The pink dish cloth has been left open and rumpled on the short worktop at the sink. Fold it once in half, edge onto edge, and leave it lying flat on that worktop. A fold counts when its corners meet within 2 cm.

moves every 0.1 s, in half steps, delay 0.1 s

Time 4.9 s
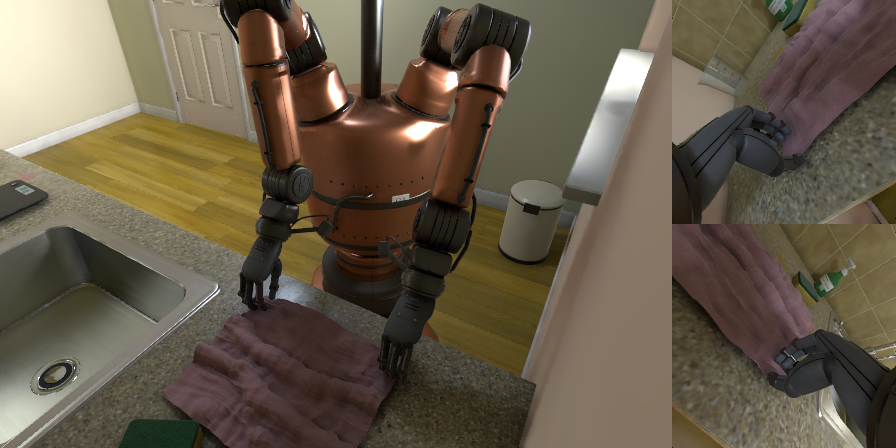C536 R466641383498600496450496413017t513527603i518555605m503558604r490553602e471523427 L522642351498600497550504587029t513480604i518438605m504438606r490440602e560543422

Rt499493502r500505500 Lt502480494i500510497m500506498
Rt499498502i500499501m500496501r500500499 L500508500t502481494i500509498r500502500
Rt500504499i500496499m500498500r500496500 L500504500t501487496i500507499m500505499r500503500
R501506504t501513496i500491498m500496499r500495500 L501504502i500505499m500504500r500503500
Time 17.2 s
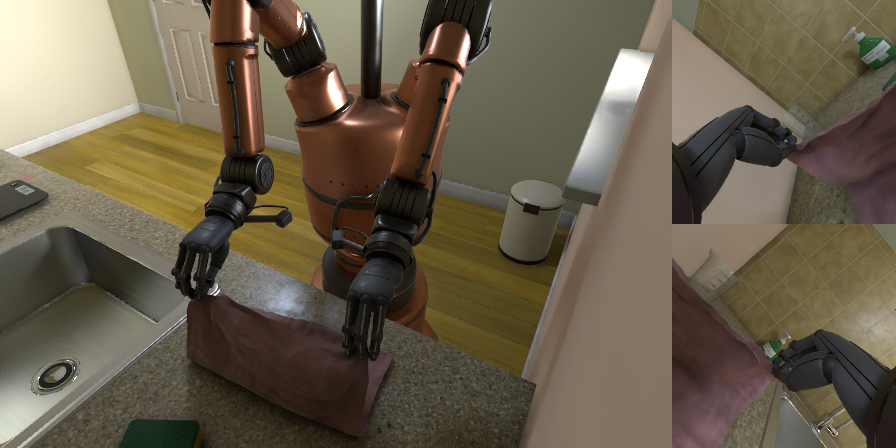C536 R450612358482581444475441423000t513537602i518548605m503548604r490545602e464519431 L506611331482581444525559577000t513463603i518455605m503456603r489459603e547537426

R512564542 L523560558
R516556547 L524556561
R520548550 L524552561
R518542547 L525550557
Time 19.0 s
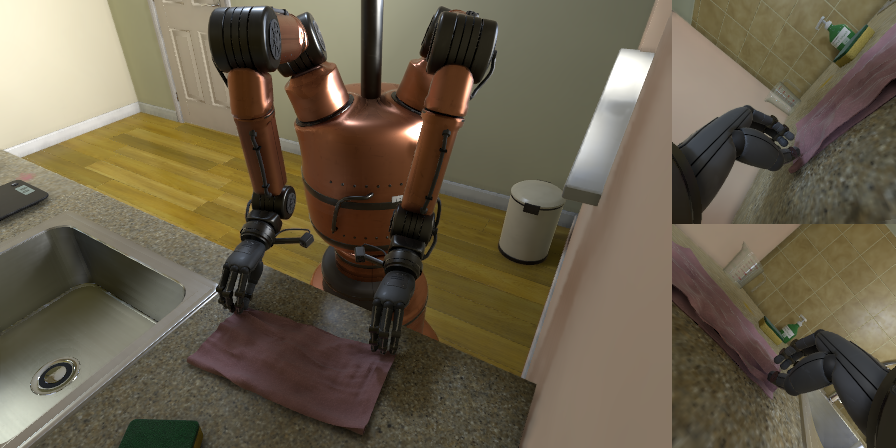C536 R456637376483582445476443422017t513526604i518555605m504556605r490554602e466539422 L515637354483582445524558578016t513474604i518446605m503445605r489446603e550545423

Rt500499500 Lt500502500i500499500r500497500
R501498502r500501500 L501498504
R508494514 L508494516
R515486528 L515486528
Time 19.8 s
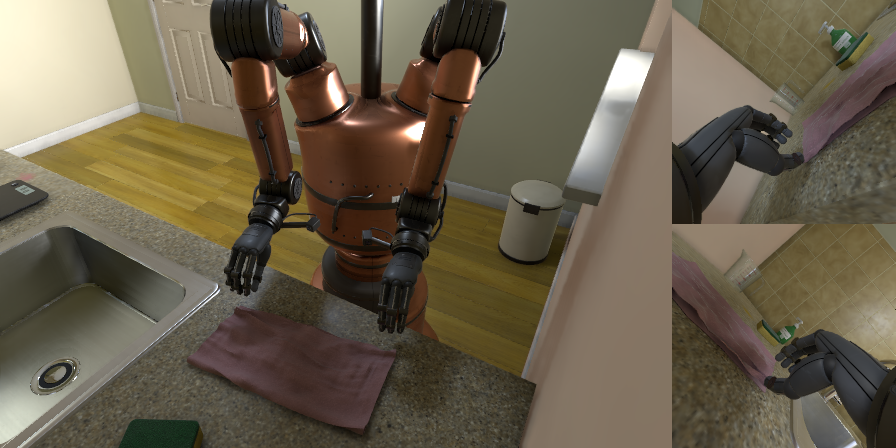C536 R460631384483582445476443422024t513521604i518558605m504558605r490558602e467533424 L519631362483582445524558578025t513479604i517442605m503442605r490442602e552537425

R508446514 L508444514
R504460509 L506460510
R502478506 L502478506
hold
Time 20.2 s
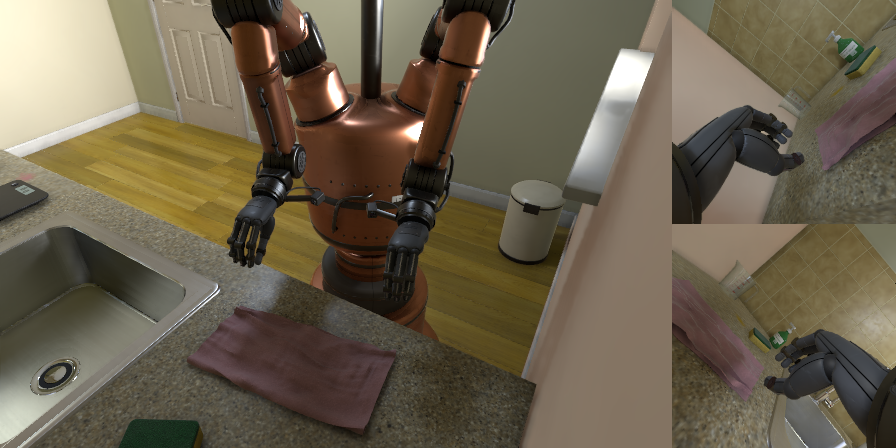C536 R462620388483582445475443422024t513521604i518558605m504558605r490558602e468522428 L521620366483582445524558578025t513479604i517442605m503442605r490442602e555526428

hold
hold
hold
hold
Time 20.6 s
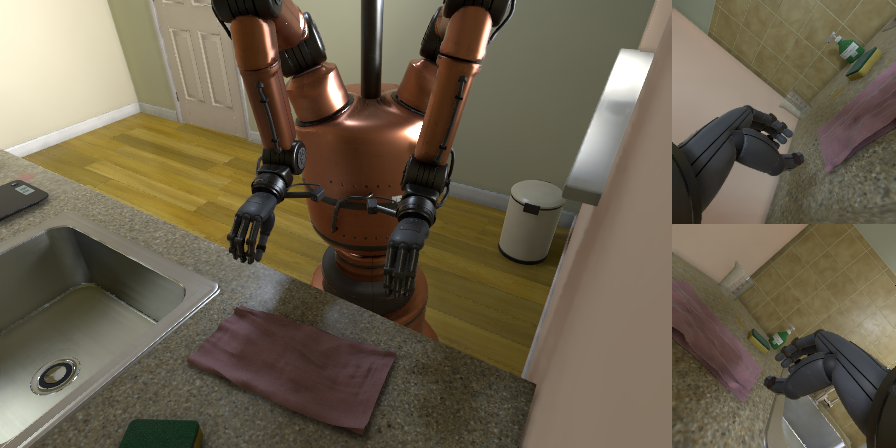C536 R462619388483582445476443422024t513521604i518558605m504558605r490558602e468521429 L521619366483582445524558578025t513479604i517442605m503442605r490442602e555525429

hold
hold
hold
hold
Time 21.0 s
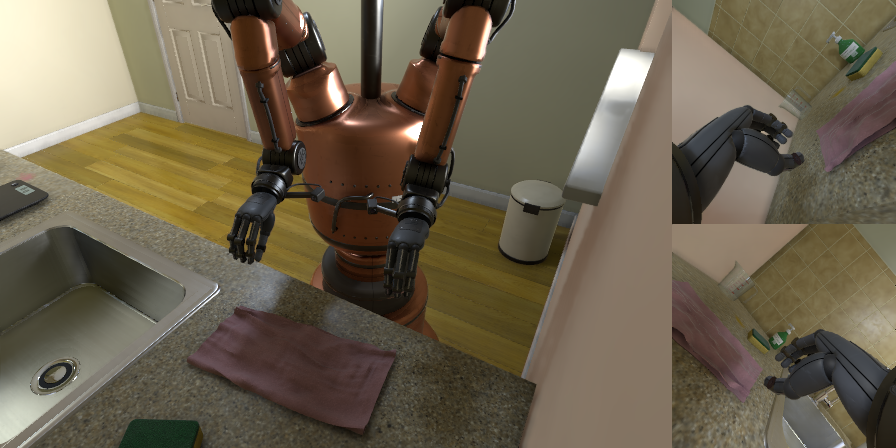C536 R462619388483582445476443422024t513521604i518558605m504558605r490558602e468521429 L521619366483582445524558578025t513479604i517442605m503442605r490442602e555525429

hold
hold
hold
hold
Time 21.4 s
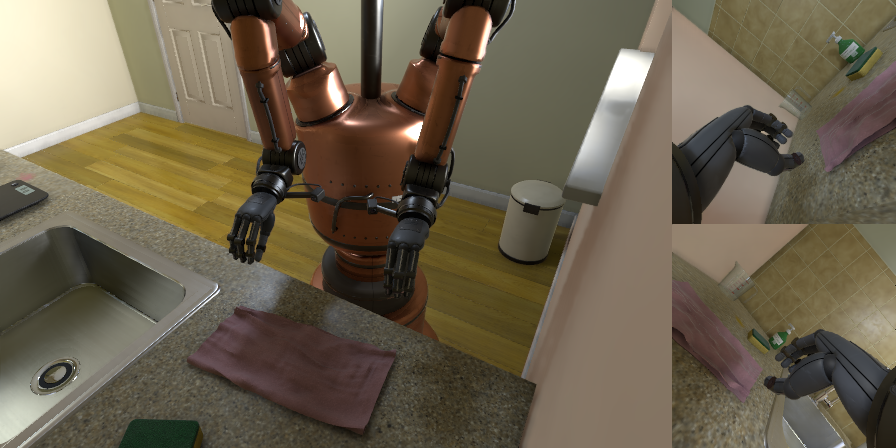C536 R462619388483582445476443422024t513521604i518558605m504558605r490558602e468521429 L521619366483582445524558578025t513479604i517442605m503442605r490442602e555525429

done
